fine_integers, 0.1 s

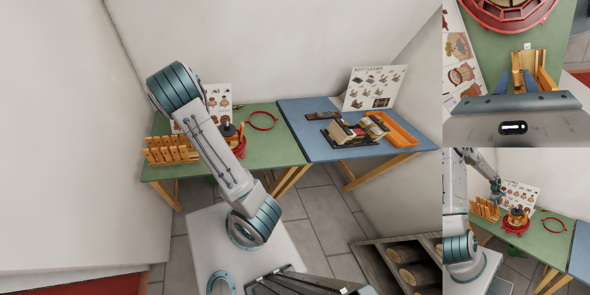R 575 109 139, 0 -1 -100, -98 20 -1, 32. Base. Camera -6 127 763, 57 -19 -80, -32 -95 0
57536,10878,13879,19841,-24353,123,3191,0,0,0

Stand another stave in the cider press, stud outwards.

57564,10879,13674,19842,-24368,130,3191,-1,-1,0
